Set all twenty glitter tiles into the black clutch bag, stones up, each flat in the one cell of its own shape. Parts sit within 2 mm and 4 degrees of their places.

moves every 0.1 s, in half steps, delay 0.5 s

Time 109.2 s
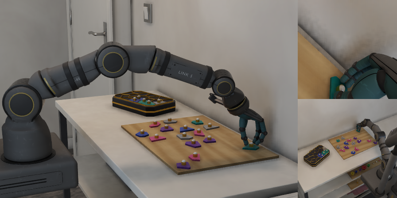C514 R576619595500600500595500531018t513525605i517554605m503555605e476553576

Rt500505500i500496500m500495500
Rt500505500i500496500m500495500
Rt500505500i500501500m501500500
Rt500506500m500501500
Rt500504498i500497499m500498499
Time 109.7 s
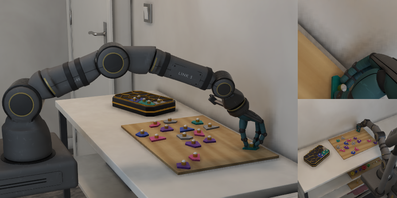C514 R576620595500600500595500531012t512527605i517552605m503552605e476554576

Rt501506497i500493498m500495498
R502496499
R500486500t501506498
R493470503500504500500t500507498
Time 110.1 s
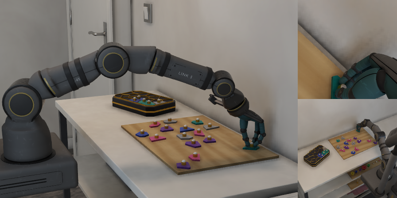C514 R576620595500600500595500531008t513530605i518551605m504551606e476554577

R479454512500508500500t500505499i500497500m500498500
R459442528500518500500
R434434546500528500500
R410438560500538500500m500497499
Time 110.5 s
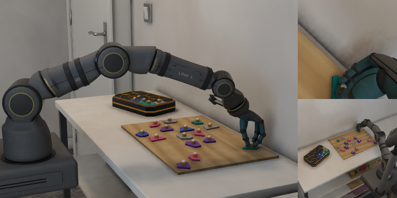C514 R576619595500600500595500531006t513530604i518549605m503549605e476553576

R389450569500546500500t500507498i499497498
R377468577501552502500i499496498m500496498
R370482582501554502500t500508497
R369492583500556500500t501508498
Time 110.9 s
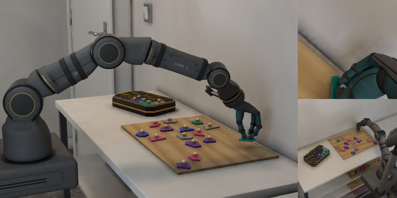C514 R571611599500600500597500523007t513530605i518549606m503549606e470544581

R370496584498556501500
R370496584498556501500e393496581
R370496584498556501500e400504570
R370506584498556501500
